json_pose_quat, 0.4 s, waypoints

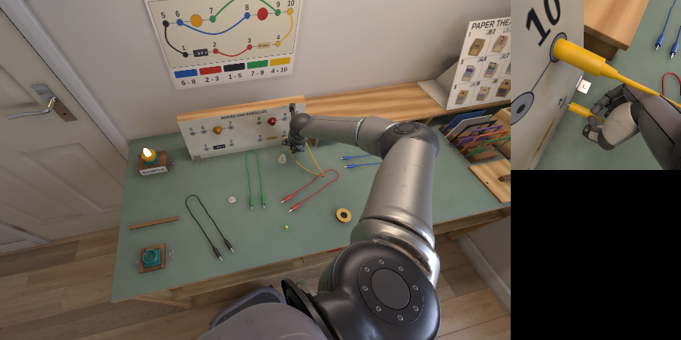R 538 -399 42, 56 33 -76, -33 -75 -57, 0, tips 13 29 91, 16 43 92, 5 37 53, -9 36 47. Base. Head -28 56. Camera 113 -36 686, 49 -26 -83, -47 -88 0
{"arm": {"position": [0.538, -0.399, 0.042], "rotation": [0.247, -0.905, 0.248, -0.242], "gripper": 0.000, "thumb": [0.013, 0.029, 0.091], "index": [0.016, 0.043, 0.092], "middle": [0.005, 0.037, 0.053], "ring": [-0.009, 0.036, 0.047]}, "base": [0.000, 0.000, 0.000], "head": [-0.494, 0.976]}

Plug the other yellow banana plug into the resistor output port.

{"arm": {"position": [0.549, -0.401, 0.042], "rotation": [0.249, -0.898, 0.239, -0.272], "thumb": [0.015, 0.037, 0.087], "index": [0.018, 0.036, 0.088]}}
